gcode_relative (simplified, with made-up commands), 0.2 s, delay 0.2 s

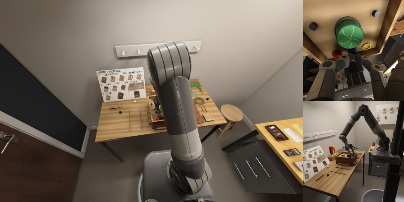R 432 13 138, -41 -18 -90, -10 -97 24, 0, tips 0 -12 175, 30 126 155, 0 12 179, -30 126 155. Base. Head -5 50. Camera 16 150 823, 63 -6 -77, -9 -100 0

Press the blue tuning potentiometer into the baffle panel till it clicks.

G91 G1 X-2.6 Y-1.4 Z0.0 A2.1 B-4.1 C-1.1 S0.0
